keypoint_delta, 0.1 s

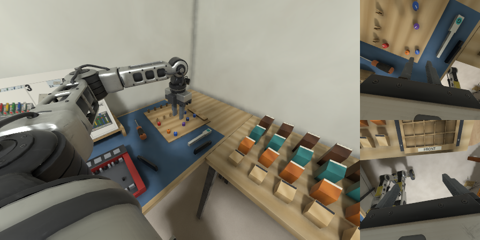R 474 208 -155, 0 100 0, 77 0 -64, 110. L -9 319 460, 0 100 0, 74 0 -67, 32. Base. Head 40 37. Camera 456, 0 61 80, 100 0 0

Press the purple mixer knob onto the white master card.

R500500500 L511500526501500502499500498 B500500500
